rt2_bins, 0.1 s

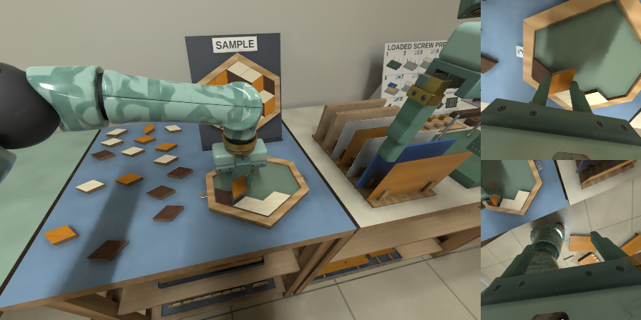R 379 -257 280, 0 0 -100, 0 -100 0, 110. L 521 -23 59, 0 2 -100, 13 -99 -2, 37. Base. Camera 222 -6 420, 73 -5 -68, -7 -100 0

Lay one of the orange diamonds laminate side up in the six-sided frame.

0 128 128 128 128 128 128 0 128 129 125 128 128 130 254 128 128 128
